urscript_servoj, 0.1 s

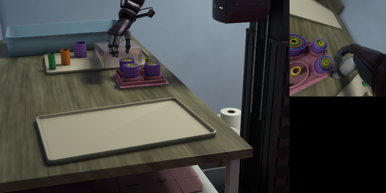R joints 80 44 -93 120 52 -56 47, 466 -38 96, 2 1 -100, 77 64 3, 53, tips 13 6 105, 20 72 106, 5 72 106, -8 34 56, -18 33 50. Torso joints 632. Base. Camera 749 1438 475, -23 -91 -34, -97 25 -2
servoj([1.3995, 0.7709, -1.6263, 2.0978, 0.9001, -0.9744, 0.8130])
rq_move(87)
set_thumb([0.013, 0.006, 0.105])
set_index([0.020, 0.072, 0.106])
set_middle([0.005, 0.072, 0.106])
set_ring([-0.008, 0.034, 0.056])
set_little([-0.018, 0.033, 0.050])
set_torso([0.632])
set_base([0.000, 0.000, 0.0000])

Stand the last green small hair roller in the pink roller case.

servoj([1.4043, 0.7933, -1.5983, 1.9522, 0.9338, -0.9686, 0.8095])
rq_move(100)
set_thumb([0.013, 0.009, 0.105])
set_index([0.020, 0.068, 0.106])
set_middle([0.005, 0.067, 0.106])
set_little([-0.017, 0.033, 0.050])
